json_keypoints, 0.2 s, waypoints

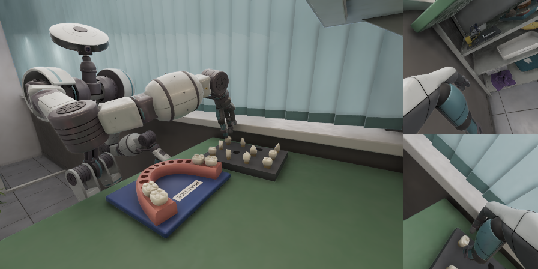R 763 33 1177, 15 -3 -99, 16 99 -1, 21, tips 22 29 153, 22 86 154, 9 54 92. L 353 126 846, 0 0 -100, -100 0 0, 119, tips 21 14 152, 30 -130 154, 6 -130 154. Base. Camera 933 -763 1423, -33 89 -30, 94 34 -4
{"right": {"points": [745.1, 37.1, 1295.2, 759.3, 13.0, 1176.8, 765.8, 53.0, 1176.4], "thumb": [21.6, 29.1, 152.6], "index": [22.4, 86.3, 154.5], "middle": [8.9, 53.8, 92.2]}, "left": {"points": [353.2, 126.2, 965.6, 283.7, 126.2, 845.6, 422.7, 126.2, 845.6], "thumb": [21.4, 13.5, 151.9], "index": [30.0, -129.6, 153.6], "middle": [5.8, -130.1, 154.5]}, "base": [0.0, 0.0, 0.000]}

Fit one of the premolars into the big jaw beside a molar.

{"right": {"points": [747.1, 36.3, 1275.5, 759.3, 12.8, 1156.7, 765.8, 53.3, 1156.4], "thumb": [21.6, 28.9, 153.7], "index": [22.2, 86.3, 154.6], "middle": [8.9, 54.7, 93.4]}, "left": {"points": [353.4, 126.0, 965.6, 283.9, 126.0, 845.6, 422.9, 126.0, 845.6], "index": [30.0, -129.5, 153.6]}, "base": [0.3, 0.1, 0.000]}
